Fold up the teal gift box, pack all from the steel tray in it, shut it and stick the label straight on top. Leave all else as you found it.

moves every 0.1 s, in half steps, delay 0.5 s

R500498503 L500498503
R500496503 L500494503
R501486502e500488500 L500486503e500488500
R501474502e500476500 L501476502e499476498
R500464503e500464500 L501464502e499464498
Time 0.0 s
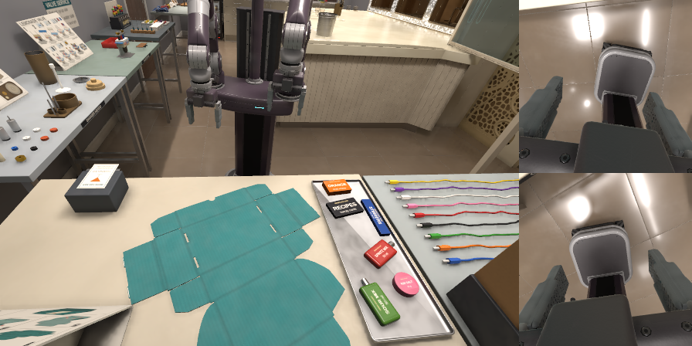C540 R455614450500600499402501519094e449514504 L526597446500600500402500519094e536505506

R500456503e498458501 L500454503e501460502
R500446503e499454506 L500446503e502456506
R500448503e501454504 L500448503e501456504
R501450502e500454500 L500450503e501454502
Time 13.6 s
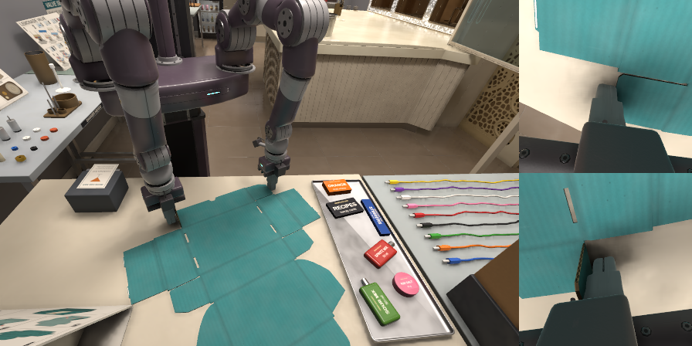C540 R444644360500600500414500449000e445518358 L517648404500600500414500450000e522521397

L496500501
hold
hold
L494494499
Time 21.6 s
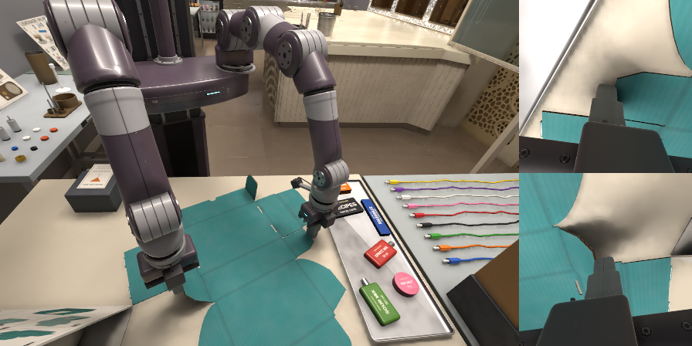C540 R465632308499600499413499450000e441522346 L545649356501600500414501450000e523535391

R544534528
R533542523500500500500
R523544516
R514538510
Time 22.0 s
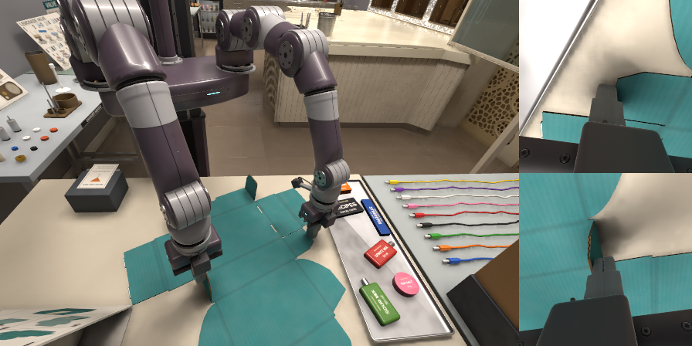C540 R476633315500600500413500450000e447522350 L545649356500600500414500450000e523535392

R503522505
R485476493
R462438480
R436440464
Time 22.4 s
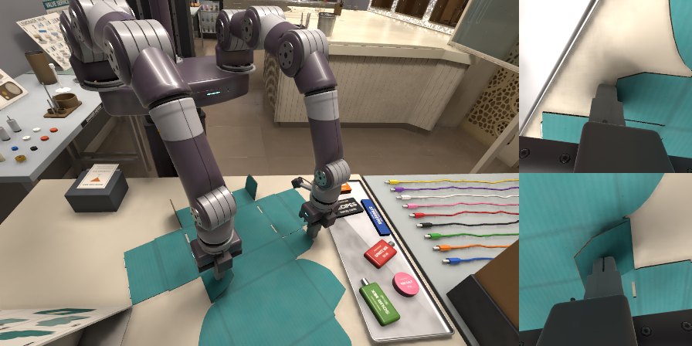C540 R484639319499600500413500450000e453530354 L545649356500600500414500450000e524535392

R421472457
R446520472
R481556491
R502554503
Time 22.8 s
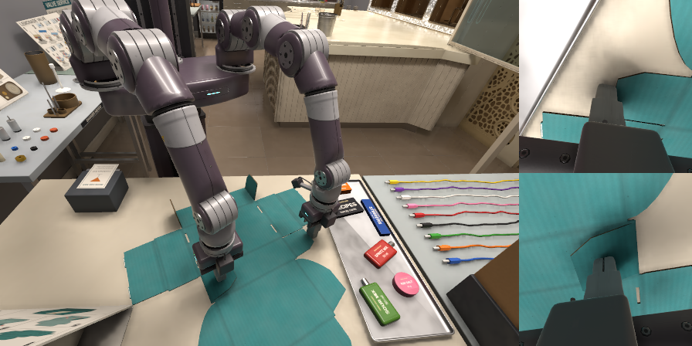C540 R483641319500600500413500450000e453533354 L545649356500600500414500450000e524535392

R507534507
R507518507
R507512507 L500502503
R507506507 L497502500
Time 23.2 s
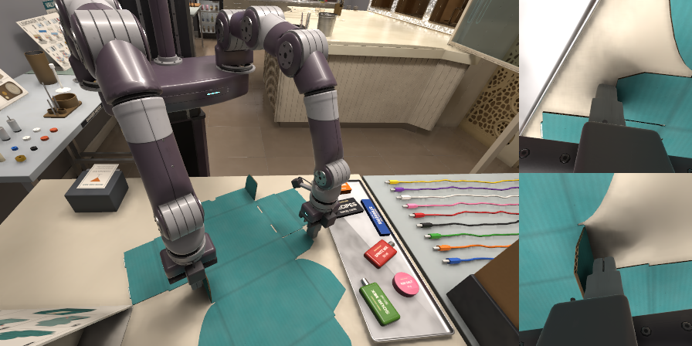C540 R471639312500600501413500450000e446527349 L545649356500600500414500450000e524535392

R509500506 L493500497
hold
hold
hold
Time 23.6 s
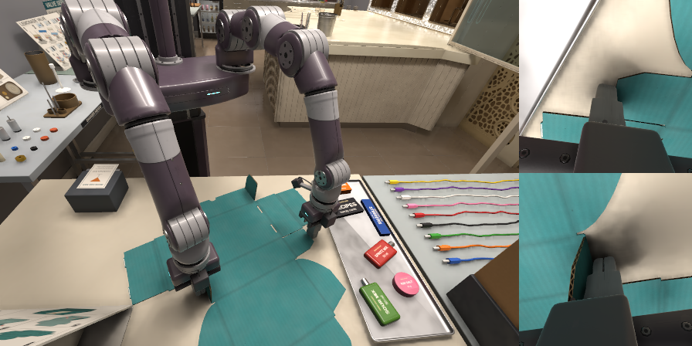C540 R473647313500600500413500450000e447535349 L545649356500600500414500450000e524535392

R505500504 L492494499
L490488497
L489482495
L487476495
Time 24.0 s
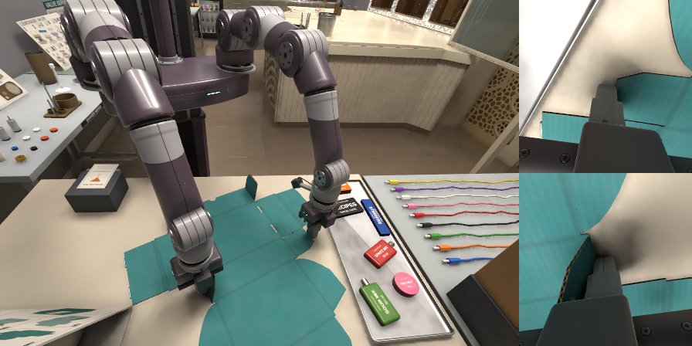C540 R474647314499600500413499450000e448536349 L545649356500600500414500450000e523535391

L483470493
L481466491
L475460488
R503500505 L467458484
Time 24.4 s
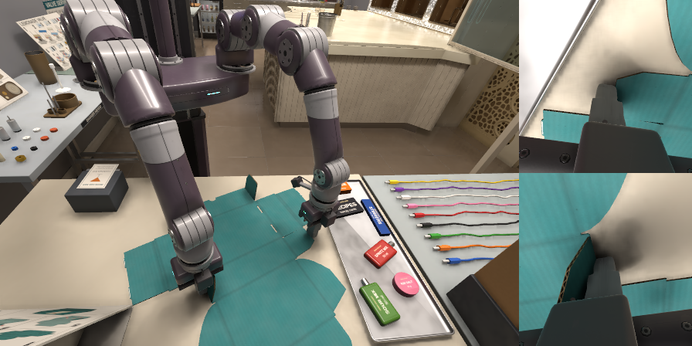C540 R474647314499600500413499450000e448536349 L545648356501600500414501450000e523534391

R502500503 L458462478
L451470476
R501500502 L447488473
R498500501 L446506472
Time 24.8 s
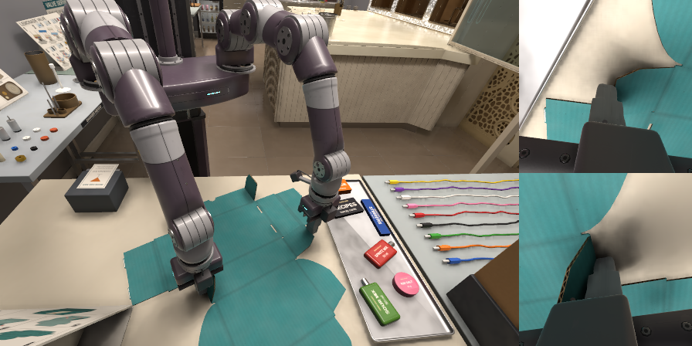C540 R474647314499600500413499450000e448536349 L543642355501600500414501450000e522528391

R498498501 L447512469
L447512469
L447524473
L452534477
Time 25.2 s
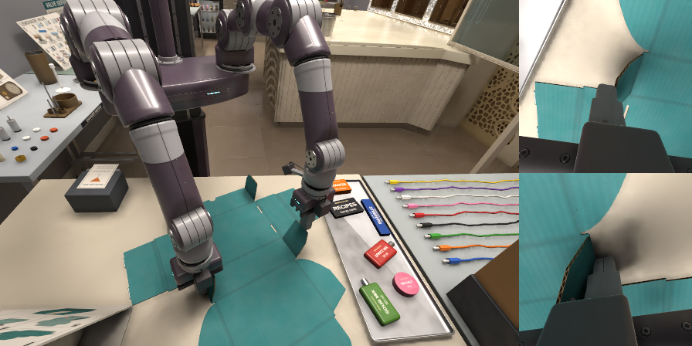C540 R474647314499600500413499450000e448536349 L535632351501600500414501450000e517521390

L464542484
R498496501 L475544488
R490486497 L484538494
R483474493 L494522499
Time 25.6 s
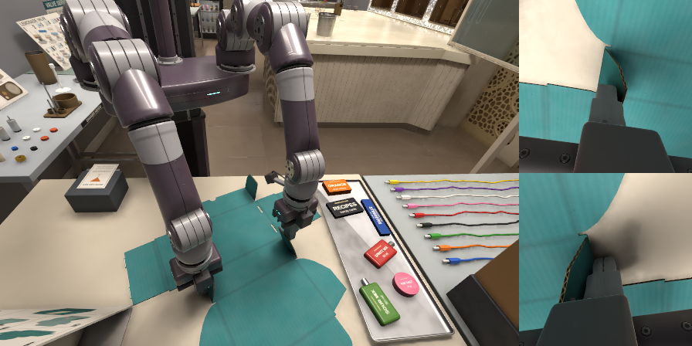C540 R474647314500600500413500450000e447536349 L524636344500600500414500450000e510524386

R484466494 L511476509
R490464497 L532438521
R494462499 L561440535
R490460502 L583466552
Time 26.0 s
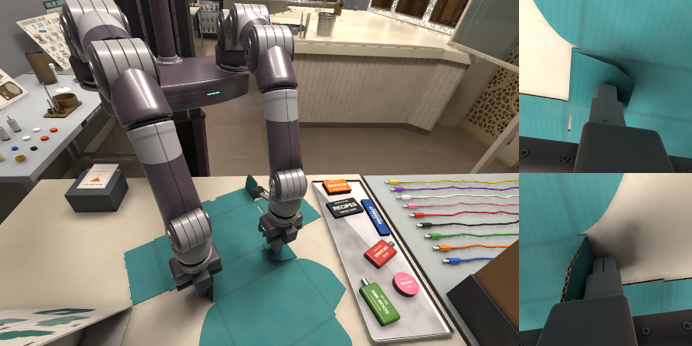C540 R474647313500600500413500450000e447536349 L518644340500600500414500450000e505533383

R467466518 L584484571
R441474538 L571492587
R446486562 L556502598
R470500582 L546508604
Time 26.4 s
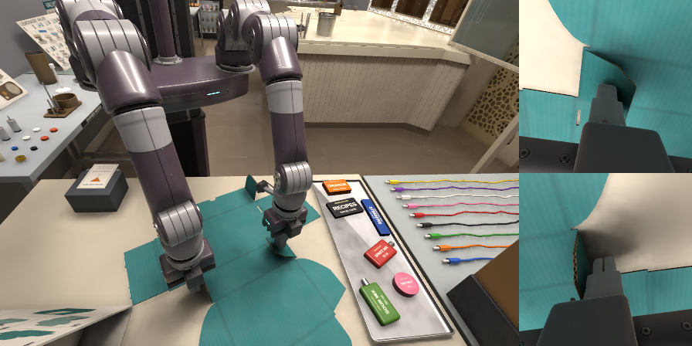C540 R471640312500600500413500450000e445530348 L521639342500600500414500450000e506529384

R499512589 L540514606
R524516586 L540516606
R541520579 L540516606
R545520571 L535514600
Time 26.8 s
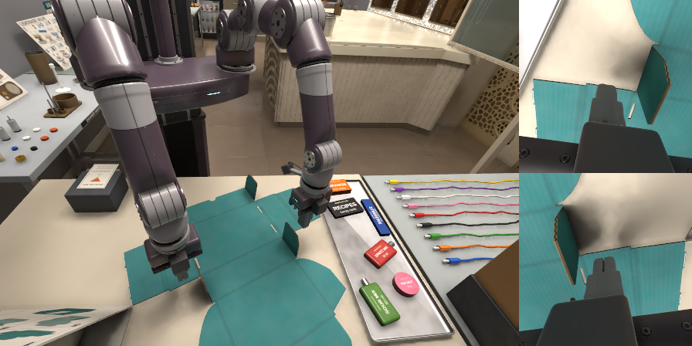C540 R462634317500600500413500450000e442519349 L538636358499600499414499450000e518521391

R528512544 L520508564
R507504517
R498500501
hold
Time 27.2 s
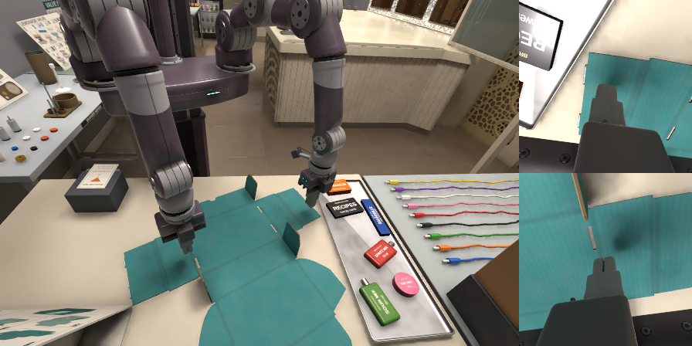C540 R464637335500600499413499450000e445515355 L546640380500600499414499450000e528517400

L498498501
hold
L499496506
R498496504
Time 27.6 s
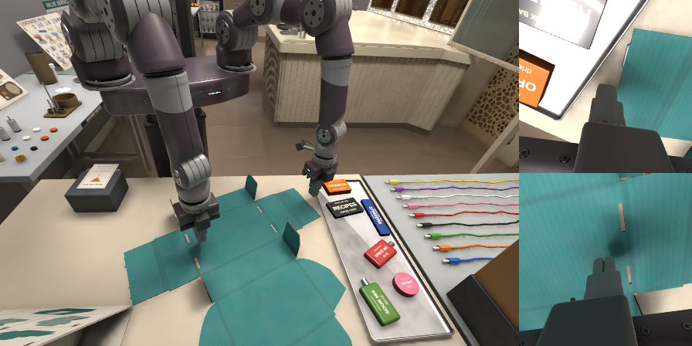C540 R469639343499600500413499450000e452516360 L550641391500600500414499450000e535517407

hold
hold
L498498501
hold
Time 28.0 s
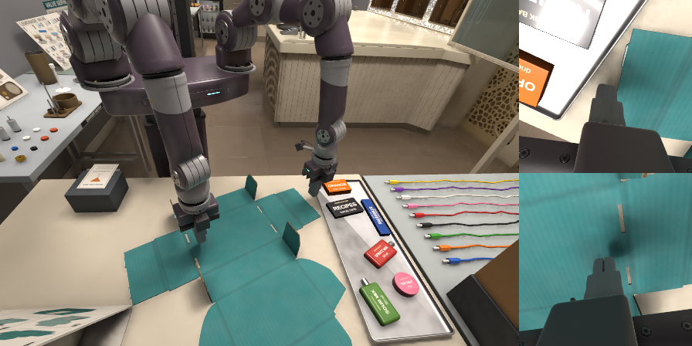C540 R469639343500600500413500450000e451517360 L550641391500600500414500450000e535517407

R501508502 L497508500
R508524504499498498500 L493526497500498500500
R509532506 L493534497
R503526505500498500500 L497526500
R500514503 L498516501
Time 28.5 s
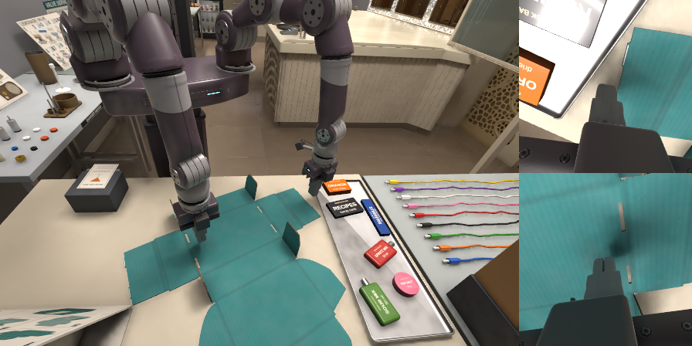C540 R469639343500600500413500450000e452516360 L550641391500600500414500450000e535517407

R498508501 L498508501
R498506501 L497506502
R498506501 L498504501
R498504501 L498504501
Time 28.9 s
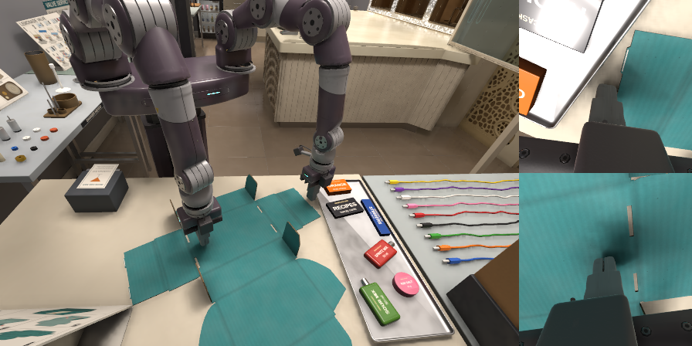C540 R470644344500600500414500449000e453520360 L549647391500600500414500449000e535521405

R498504501 L500506500
R498504501 L500508500
hold
hold
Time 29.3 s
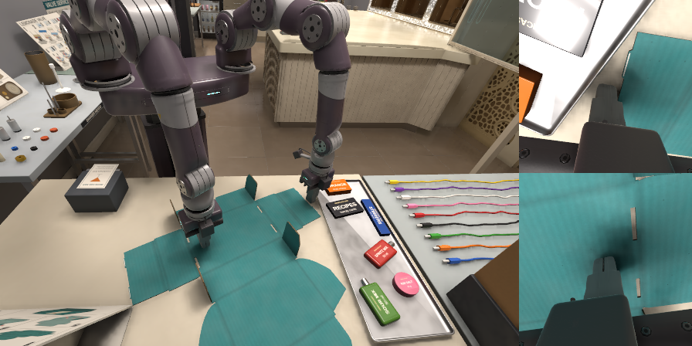C540 R471646344500600500414500449000e454523360 L549649391500600500414500449000e535524405

R498508501 L495504496
R497514502 L489498495
R497516502 L488498494
L490498492
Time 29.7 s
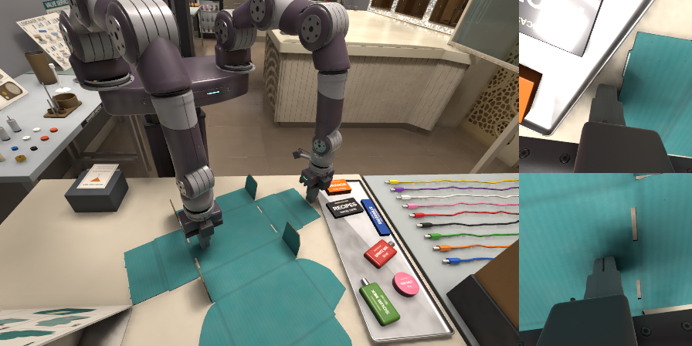C540 R470647344500600500414500449000e454524360 L549649391500600500414500449000e536524405

hold
hold
L492492496
L491486494
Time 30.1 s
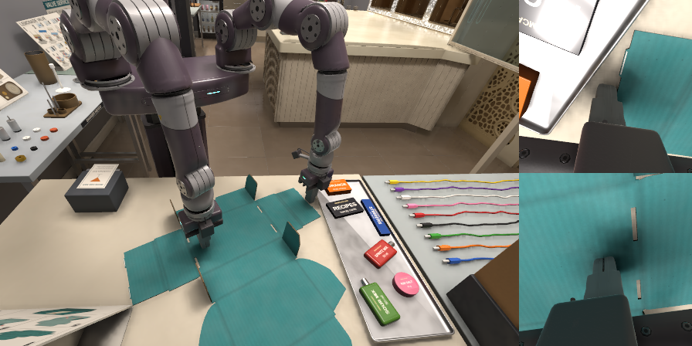C540 R470647344500600499414500449000e454524360 L548649391500600500414500449000e535524405

L488482494
L488480494
L485478493
L484474491
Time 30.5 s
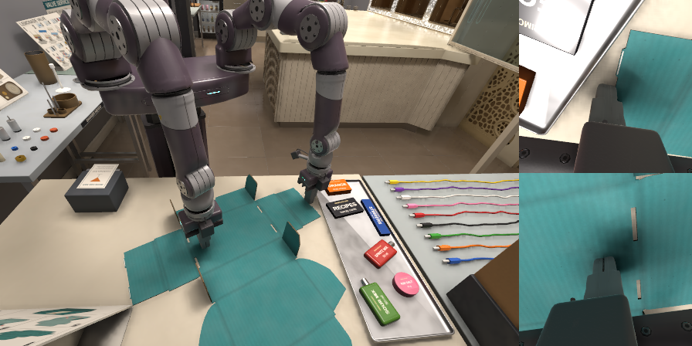C540 R470647344500600499414499449000e454524360 L548649390500600500414500449000e534524404

L481470491
L478468489
L471470486
L466472482
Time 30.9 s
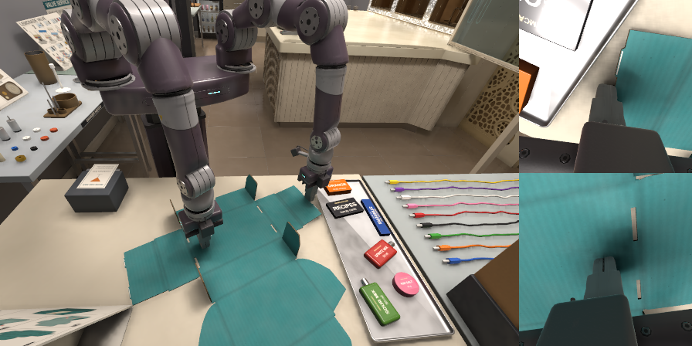C540 R470647344500600499414499449000e454524360 L547645390501600500414501449000e533521404

L462476480
L461482479
L457496477
L456508475
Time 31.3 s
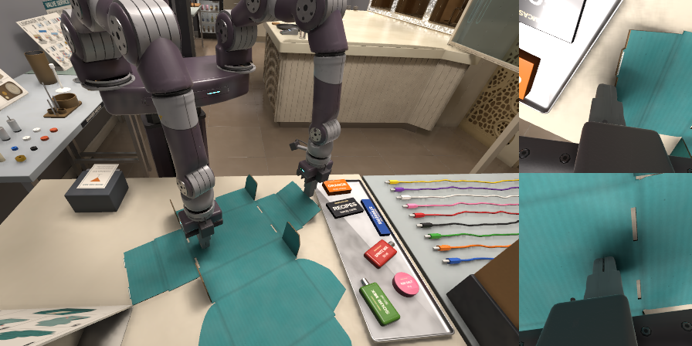C540 R470647344500600499414499449000e454524360 L545638388501600500414501449000e531515404

L457514474
L458510475
L460512477
L467518481
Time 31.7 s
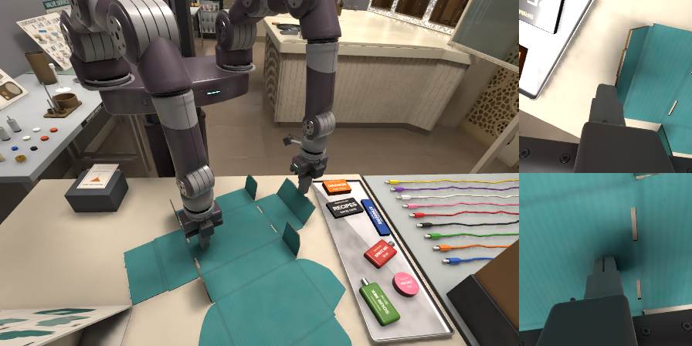C540 R470647344500600499414500449000e454524360 L539632385501600500414501449000e526509402

L495524496
L522530514
L530536518
L526540516
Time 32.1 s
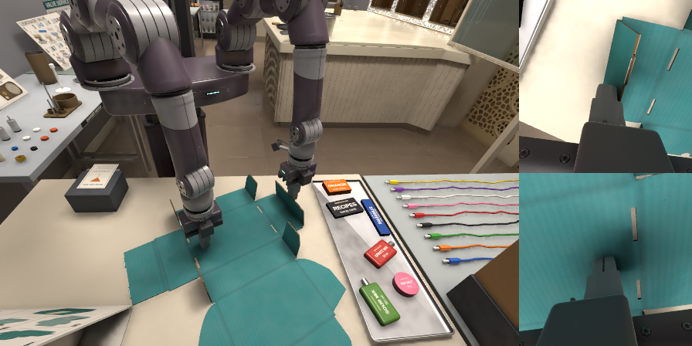C540 R470647344500600499414500449000e454524360 L531635380500600500414500449000e520511398

L513536508
L501528502
L495508496
L489492495
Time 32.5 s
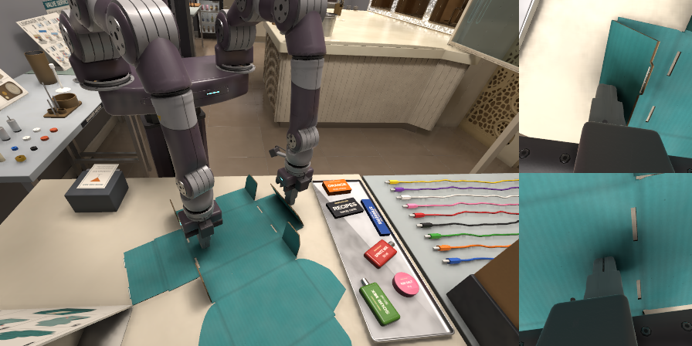C540 R470647344500600499414500449000e454524360 L530641380500600500414500449000e520515396

L488482494
L488476494
L485472493
L484470491
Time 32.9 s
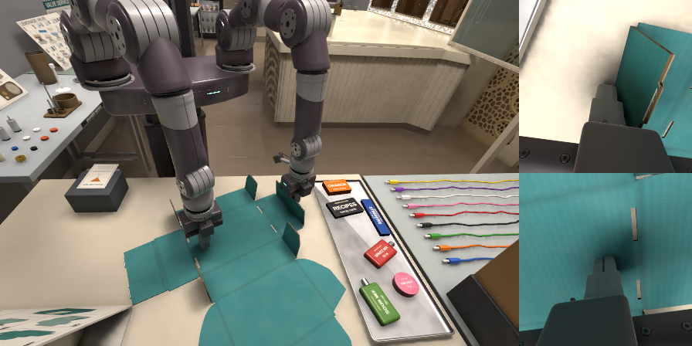C540 R470647344500600499414500449000e454524360 L533647381500600500414500449000e523522396

L480470489
L476468487
L471468483
L467470481
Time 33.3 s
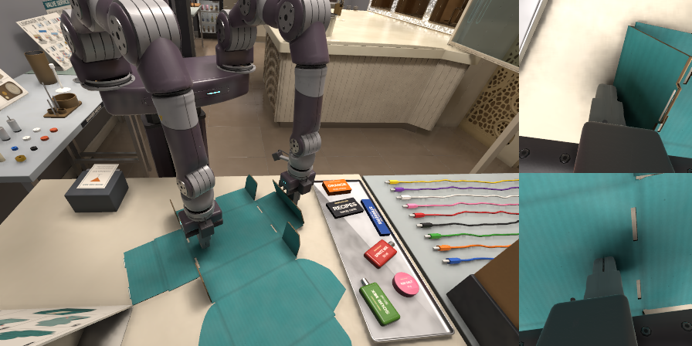C540 R470647344500600499414499449000e454524360 L532643381500600500414500449000e522519396

L463472479
L460476477
L457488477
L454500473
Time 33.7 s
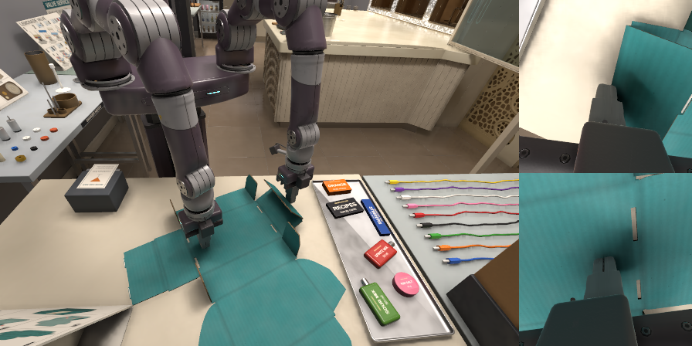C540 R470647344500600499414499449000e454524360 L529636379500600500414501449000e519513396

L452510473
L451520471
L453532472
L465538478
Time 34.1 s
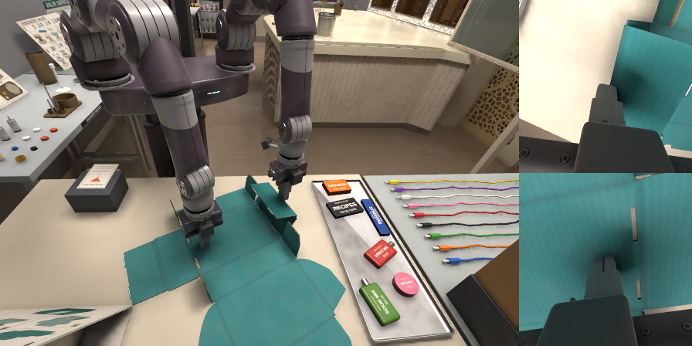C540 R470647344500600499414500449000e454524360 L522630375500600500414500449000e513507396

L506532501
L548524527
L576526542
L582536548
